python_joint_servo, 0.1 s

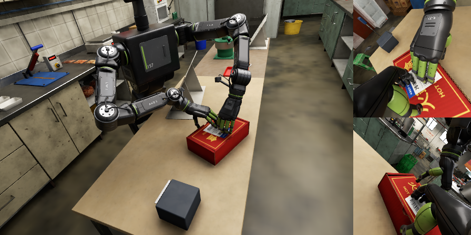R joints 60 32 -94 119 15 -56 64, 409 25 859, 18 15 -97, 74 63 23, 74, tips 15 3 124, 21 90 125, 5 92 125, -13 91 122, -27 92 108. L joints 99 22 -126 81 -53 42 138, 495 67 880, -9 20 -97, -14 97 21, 58, tips 15 -10 124, 21 -83 125, 4 -84 125, -12 -83 121, -27 -85 110. Torso joints 438. Base. Camera 990 -511 1455, -70 44 -56, 61 78 -14
right.servo_j([1.055, 0.566, -1.632, 2.079, 0.256, -0.980, 1.110])
right.gripper.move(0.074)
right.move_thumb(0.015, 0.003, 0.124)
right.move_index(0.021, 0.090, 0.125)
right.move_middle(0.005, 0.092, 0.125)
right.move_ring(-0.013, 0.091, 0.122)
right.move_little(-0.027, 0.092, 0.108)
left.servo_j([1.733, 0.378, -2.194, 1.408, -0.917, 0.731, 2.408])
left.gripper.move(0.058)
left.move_thumb(0.015, -0.010, 0.124)
left.move_index(0.021, -0.083, 0.125)
left.move_middle(0.004, -0.084, 0.125)
left.move_ring(-0.012, -0.083, 0.121)
left.move_little(-0.027, -0.085, 0.110)
torso.move(0.438)
base.move(0.000, 0.000, 0.000)

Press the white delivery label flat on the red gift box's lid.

right.servo_j([1.059, 0.634, -1.632, 2.091, 0.280, -0.934, 1.086])
right.gripper.move(0.073)
right.move_index(0.021, 0.091, 0.125)
right.move_middle(0.004, 0.091, 0.126)
right.move_little(-0.028, 0.093, 0.108)
left.servo_j([1.730, 0.374, -2.200, 1.403, -0.919, 0.737, 2.410])
left.move_thumb(0.015, -0.011, 0.124)
left.move_middle(0.004, -0.084, 0.126)
